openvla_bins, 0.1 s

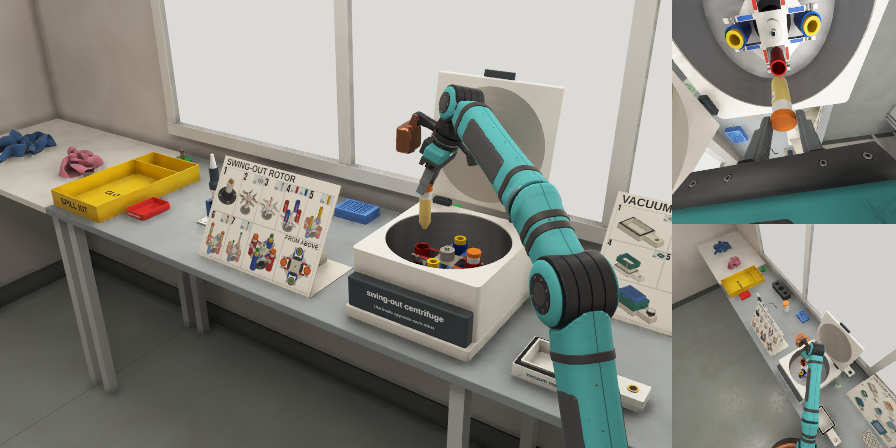R 215 -91 1656, -28 77 58, -52 39 -76, 33. Base. Camera 1773, -3 -90 -44

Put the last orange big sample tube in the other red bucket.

128 133 130 128 128 128 67 128 128 128
